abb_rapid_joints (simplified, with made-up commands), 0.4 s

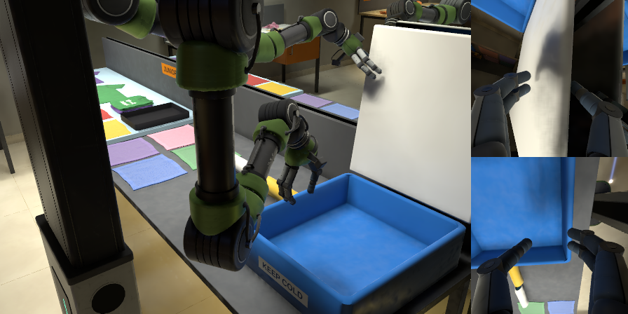R joints -31 -9 125 -20 -80 -152, 414 -66 1091, 0 -1 -100, -100 0 0, 56, tips 0 -37 145, 12 36 146, -12 36 147. L joints 0 59 42 21 -50 -137, 891 96 1297, 27 -72 -64, 88 45 -13, 59, tips 0 39 146, 12 -37 146, -12 -38 147. Torso joints 838. Base. Camera -255 -760 1644, 51 75 -42, 82 -58 -4
T_ROB_R: MoveAbsJ [-31.1,-9.4,124.6,-19.9,-79.9,-152.0], v10, fine, tool0;
T_ROB_R: g_MoveTo 55.6;
T_ROB_R: Set_thumb [0.0,-36.6,145.3];
T_ROB_R: Set_index [11.5,36.0,146.3];
T_ROB_R: Set_middle [-11.5,36.3,147.1];
T_ROB_L: MoveAbsJ [0.4,59.0,42.5,20.8,-49.7,-137.1], v10, fine, tool0;
T_ROB_L: g_MoveTo 59.2;
T_ROB_L: Set_thumb [0.0,38.7,145.7];
T_ROB_L: Set_index [11.5,-37.1,146.5];
T_ROB_L: Set_middle [-11.5,-38.0,146.9];
Set_torso [838.3];
Set_base [0.0,0.0,0.0];

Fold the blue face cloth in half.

T_ROB_R: g_MoveTo 55.2;
T_ROB_R: Set_thumb [0.0,-36.5,145.3];
T_ROB_R: Set_index [11.5,35.6,146.3];
T_ROB_R: Set_middle [-11.5,35.9,147.0];
T_ROB_L: MoveAbsJ [1.3,58.7,43.1,21.6,-50.4,-137.9], v10, fine, tool0;
T_ROB_L: g_MoveTo 59.9;
T_ROB_L: Set_thumb [0.0,39.0,145.7];
T_ROB_L: Set_middle [-11.5,-38.2,147.2];
Set_base [0.0,-0.1,0.0];
